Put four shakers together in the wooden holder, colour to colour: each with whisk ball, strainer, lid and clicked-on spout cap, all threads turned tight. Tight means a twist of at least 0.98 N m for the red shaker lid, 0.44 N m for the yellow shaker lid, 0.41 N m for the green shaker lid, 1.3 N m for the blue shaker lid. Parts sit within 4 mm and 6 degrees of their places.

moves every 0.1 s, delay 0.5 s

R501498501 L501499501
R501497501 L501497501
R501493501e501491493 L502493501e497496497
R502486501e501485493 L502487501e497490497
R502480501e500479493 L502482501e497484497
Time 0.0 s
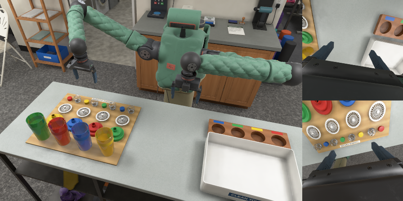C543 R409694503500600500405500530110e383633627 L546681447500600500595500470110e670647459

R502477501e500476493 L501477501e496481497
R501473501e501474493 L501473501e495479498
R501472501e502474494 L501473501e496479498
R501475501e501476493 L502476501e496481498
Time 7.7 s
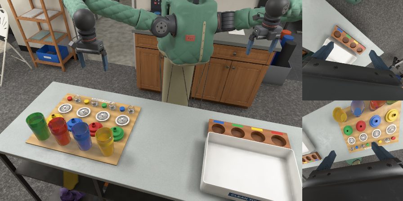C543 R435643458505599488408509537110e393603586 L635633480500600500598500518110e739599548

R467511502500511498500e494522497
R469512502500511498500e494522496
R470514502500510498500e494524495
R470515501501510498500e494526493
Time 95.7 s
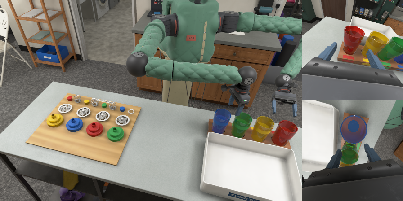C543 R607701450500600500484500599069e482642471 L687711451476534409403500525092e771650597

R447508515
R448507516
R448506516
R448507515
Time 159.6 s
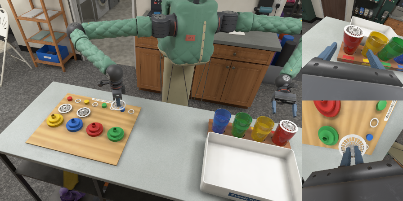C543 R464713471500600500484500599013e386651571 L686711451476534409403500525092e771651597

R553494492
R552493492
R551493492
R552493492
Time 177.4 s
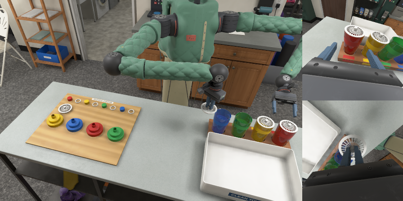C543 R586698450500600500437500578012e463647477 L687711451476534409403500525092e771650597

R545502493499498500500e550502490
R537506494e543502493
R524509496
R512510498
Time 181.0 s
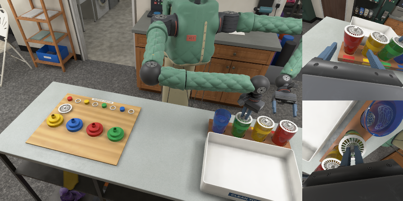C543 R628708444499600500434500575012e503652466 L687711451476534409403500525092e771650597

R498492501
R497483501
R491477502
R480477505
R466483507500500499505
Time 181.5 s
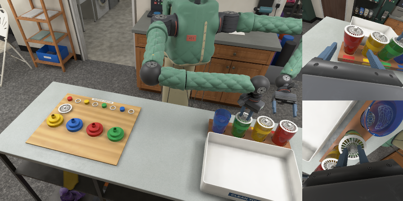C543 R628709444499600500434500575029e503652466 L687711451476534409403500525092e771650597

R454493509500499499500
R447501511
R445504511500499501500
R447505511500498501500
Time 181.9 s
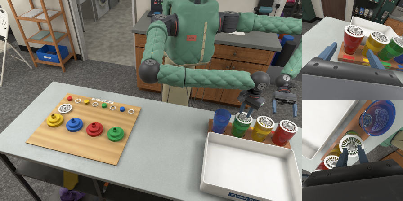C543 R624701444500600500434500575029e499648467 L687712451476534409403500525092e771650597

R447505511e455504516
R446505511501499500500e453503519
R447505511501499500500
R447505511500499500500
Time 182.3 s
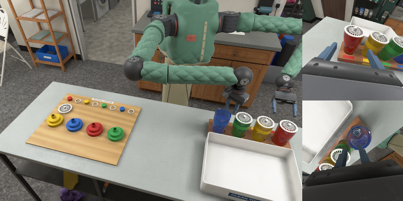C543 R603700448500600499433501574034e478648471 L687711451476534409403500525092e771650597

R445505511500499500500
R446505511501498500500
R447506511
R446506511500499501500e460501531
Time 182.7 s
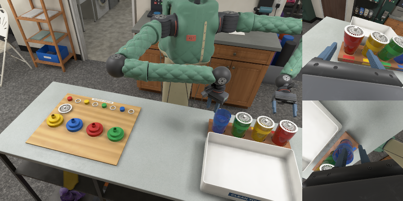C543 R580703453500600500431500573034e456650480 L687711451476534409403500525092e771650597

R446505511500499501500
R447504511500499500500
R446505511500499500500
R445505511500499500500
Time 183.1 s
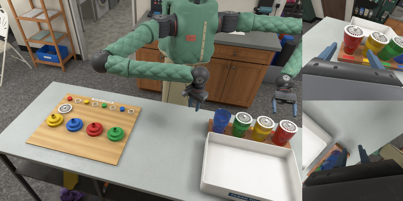C543 R556706458501600500430500571034e435652494 L687711451476534409403500525092e771650597

R446506511500498500500
R447506511e471500541
R447505511e473497542
R448504510500499500500
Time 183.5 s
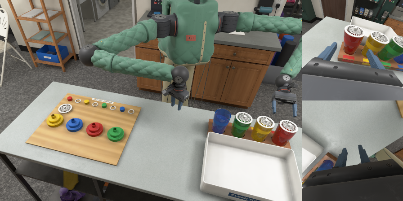C543 R533709462500600500429500570034e416653512 L687711451476534409403500525092e771650597

R448505511
R448506511500499501500
R448505511500498501500
R448505510
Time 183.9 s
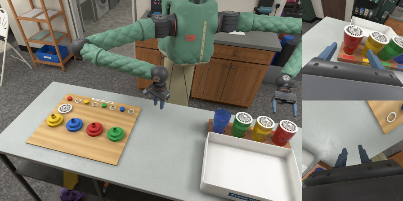C543 R509711467500600500427501569034e401652533 L687711451476534409403500525092e771650597

R446505511500499500500
R447505511500499500500
R448505511
R448505511500499501500
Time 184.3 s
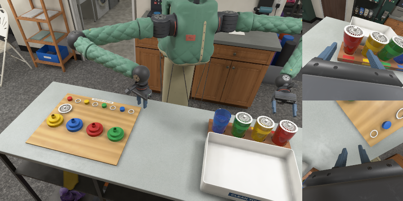C543 R487714471500600500426500567034e391652554 L687711451476534409403500525092e771650597

R449504510e494499533
R449505511500499500500e495500532
R448505511500498500500e496500531
R448504511e498498528
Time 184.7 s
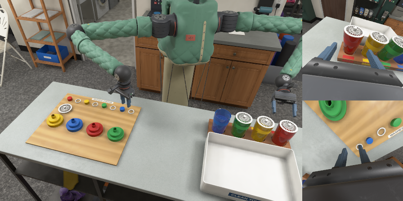C543 R463717476501600500425500566034e385651576 L686711451476534409403500525092e771650597

R448505511500499501500e499498525
R449504511500499501500e500499521
R449504511500499500500e500499521
R448504511500499500500e501497517
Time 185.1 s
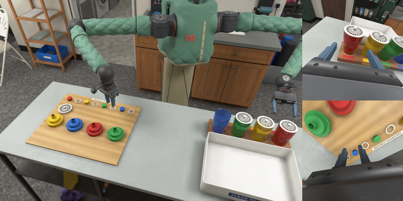C543 R440720480501600500423500564034e383650593 L686711451476534409403500525092e771650596

R449504511500499501500e500498516
R449505511500499501500e501499513
R448505511e501497510
R449505511500499500500e500501509
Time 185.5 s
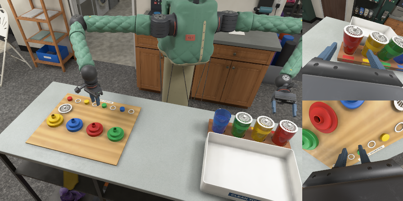C543 R416723485501600500422500563034e383649606 L686711451476534409403500525092e771650596

R449503511499498501500
R453504510499498501500
R460507510
R470507507e500501498
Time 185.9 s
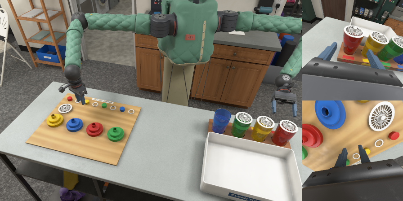C543 R393726490500600500421500562034e384648614 L686711451476534409403500525092e771650596

R482507504e499505494
R492505502e499504493
R497501502
hold
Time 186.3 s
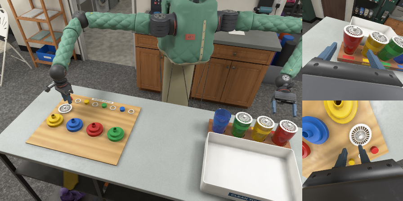C543 R372729494500600500420501560034e384648617 L686711451476534409403500525092e771649596

hold
hold
hold
hold
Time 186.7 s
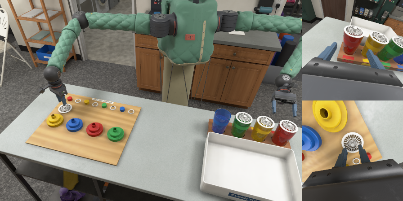C543 R367732495500600500420500560034e384649617 L686711451476534409403500525092e771650596

R503498500
hold
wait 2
R502505501
R502513501
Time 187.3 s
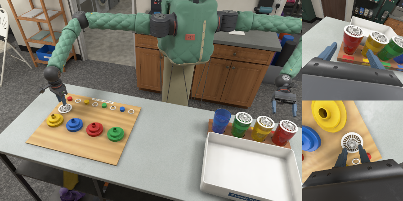C543 R367732495500600500420500560034e384649617 L686711451476534409403500525092e771650596

R501518501
R500520501
R501516501
R501510501
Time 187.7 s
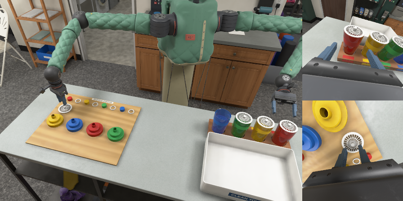C543 R367732494500600500420500560034e384649617 L686711451476534409403500525092e771650596

R501504501
hold
hold
R500497501500500500475
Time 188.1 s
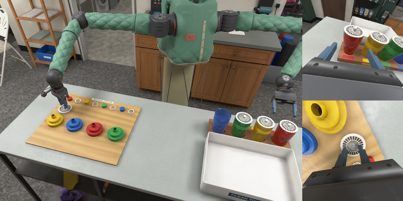C543 R367741494500600500420500560034e384648614 L686711451476534409403500525092e771650596

hold
R501498501
hold
R501497502500500500496
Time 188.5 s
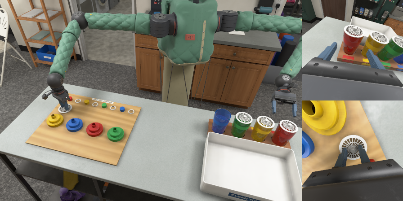C543 R368743494500600500420500560034e384648614 L686711451476534409403500525092e771650596

R501488501e500504499
R502477501500500500496e500504501
R506465500e501500505
R513455499e500499503
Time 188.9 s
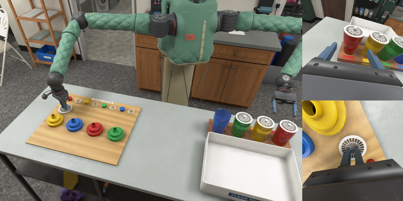C543 R367743494500600500420500560013e384648614 L686711451476534409403500525092e771650596

R524455498
R534460494500499500500
R542472493
R547477492500498500500e499501488
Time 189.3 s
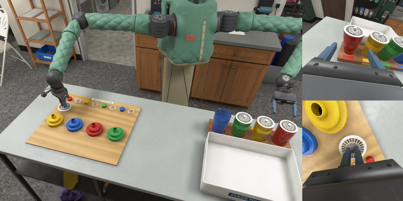C543 R368734494500600500420500560013e384649616 L686711451476534409403500525092e771650596

R549483492e498505486
R550487492500498499500
R552490491500498499500
R552494492500498500500
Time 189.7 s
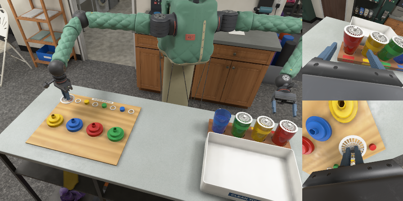C543 R382718491500600500419500559013e384647617 L687711451476534409403500525092e771650596

R552493492500498500500e499504474
R552493492500498500500e499505472
R552493492500498500500e499504470
R553493491500498499500
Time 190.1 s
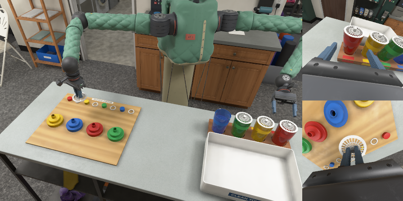C543 R404713487500600500418500557013e384648612 L686711451476534409403500525092e771649596

R553494491500498499500
R551494492500498500500
R551493492500498500500
R552493492500498499500
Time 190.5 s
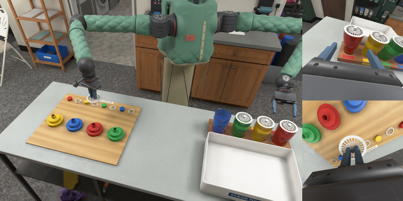C543 R427710483499600500416499554013e383649602 L686711451476534409403500525092e771650596

R553494491500498499500
R553494492500498500500
R552493492500498500500
R551493492
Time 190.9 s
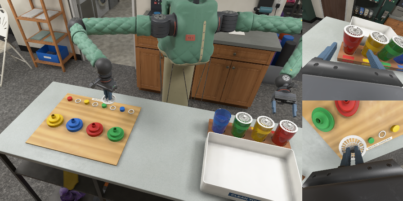C543 R449708478499600500414499552013e384650587 L686711451476534409403500525092e771650596

R552493491499498500500
R551494492500498500500
R552493492500498499500e521499446
R551493492500498499500e524496447
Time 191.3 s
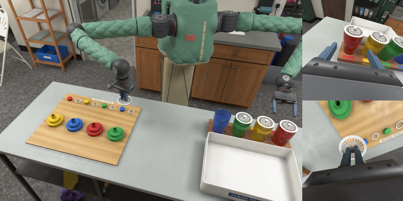C543 R472706474500600500413499549013e387651568 L686711451476534409403500525092e771650596

R552493491499498500500e527498446
R552494492500498500500e530501447
R552494492500498500500e532500448
R550494491500498500500
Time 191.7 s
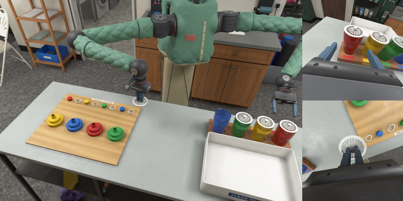C543 R495704470500600500412500547013e394652546 L686711451476534409403500525092e771650597

R551494491500498499500
R550494492499498499500
R551493492499498500500
R552493492500498500500e544498455
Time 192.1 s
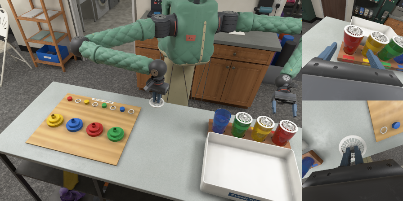C543 R518702465499600500410499544013e406651525 L687711451476534409403500525092e771650597

R551494491500498500500e544497460
R551494491500498499500e545498463
R551494492500498499500e547500465
R550494492e547500468
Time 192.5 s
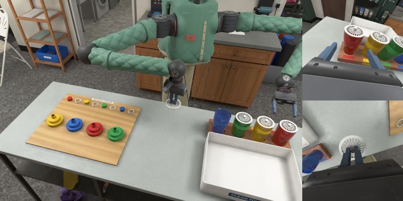C543 R540699461500600500409500541013e422651505 L687711451476534409403500525092e771650597

R550495492499498500500e549498470
R550495491499498500500
R549497491499498499500
R547500492500498499500
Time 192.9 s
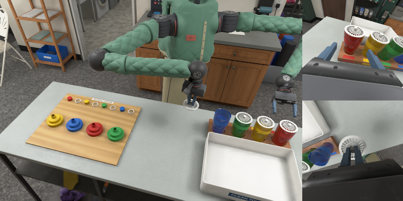C543 R563697456500600501408499539013e442650489 L687711451476534409403500525092e771650597

R541504493
R534506494
R521509497
R508510499
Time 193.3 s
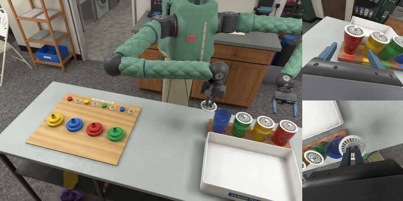C543 R586696452500600500407500536013e462648477 L687711451476534409403500525092e771650597

R502506501
R499501501
hold
hold
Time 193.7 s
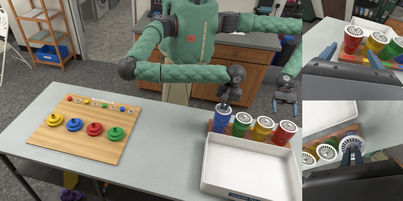C543 R601699449500600500406500535013e477650472 L687712451476534409403500525092e771650597

hold
hold
R497498501
R496499502
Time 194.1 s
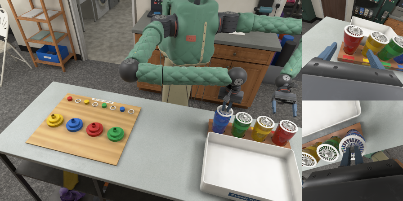C543 R602701449500600500406500535013e478651471 L687711451476534409403500525092e771650597

hold
hold
hold
hold
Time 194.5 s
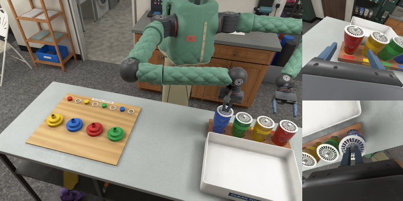C543 R602701449500600500406500535013e477651471 L687711451476534409403500525092e771650597

hold
hold
R499504503
R499509504
R499511503
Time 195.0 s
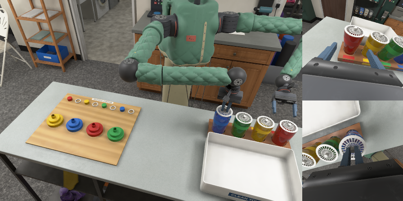C543 R602701449500600500406500535013e477651472 L687711451476534409403500525092e771650597

R499510502
R499509501
R499507501
hold
hold
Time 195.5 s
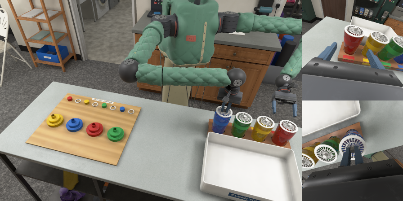C543 R602704450500600500406500535013e477653472 L687711451476534409403500525092e771650597

R498499501500500500517 L497501494
R498498501 L496504486
R498489500 L494506481
R496480500 L493506480
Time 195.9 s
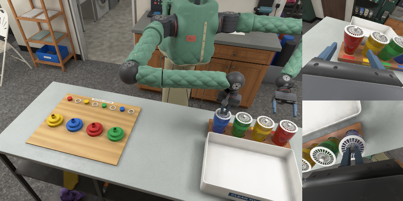C543 R602708450500600500406500535013e477655472 L687711451476534409403500525092e771650597

R486477501e492488502 L493505480
R474480502500499500540 L494505481
R461488502500499500540 L493505481
R451498502500499500531 L493506481
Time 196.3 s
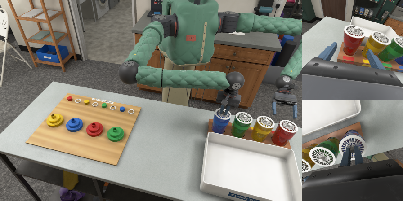C543 R602708450500600500406500535023e477654472 L686713447476534409403500525092e770651591

R445504501500498500500 L493505480
R446507500500498500500 L494506481
R447507501500498500500 L495505485
R448506502500498500500e462502524 L497503490
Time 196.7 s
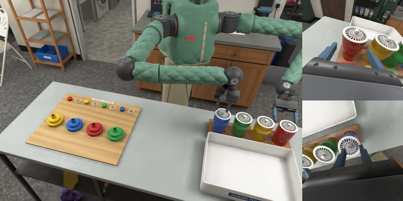C543 R594699450500600500406500534062e467650475 L684717438476534409403500525092e767652581

R447506501500498500500 L499500495
R447506501500498500500
R447507502
R446507501500498501500
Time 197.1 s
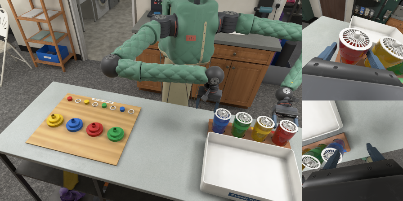C543 R571702450500600500405500532082e447652486 L681720429476534409403500525092e764654573

R445507500
R446506500500498500500e471501531
R446507501500498500500e471499533
R448506502500498500500
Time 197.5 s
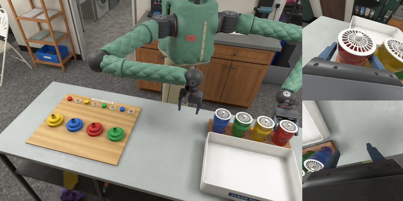C543 R548705450500600500404501529082e428653500 L681720427476534409403500525092e764654572

R448506501
R448506501500499500500
R448507501500498500500
R448506501500498501500
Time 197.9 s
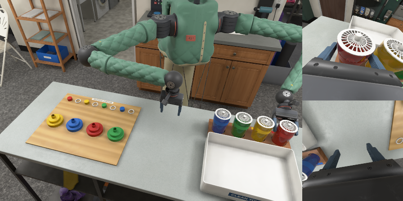C543 R524709450500600500404500526082e413654516 L681720427476534409403500525092e764654572

R448506501500498501500
R449507501
R449506501500498500500
R448506501
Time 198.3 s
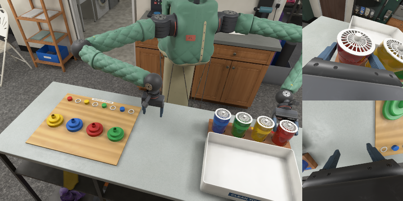C543 R501712451501600500403501524082e401654533 L680720427476534409403500525092e764654571

R449506501500498500500
R447506501
R447506501499498501500
R449506501
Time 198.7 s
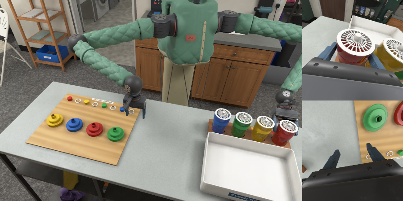C543 R478716451500600500402500521082e394654548 L680720427476534409403500525092e764654571

R450505501500498500500
R450506502
R456507502500499501500
R465508501
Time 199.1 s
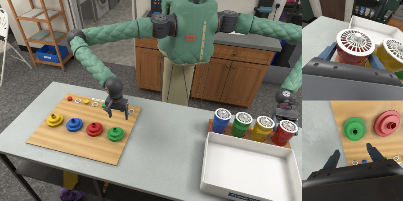C543 R454719451501600500402501518082e389653561 L680720427476534409403500525092e764654571

R476508501
R487507501
R495504501
hold
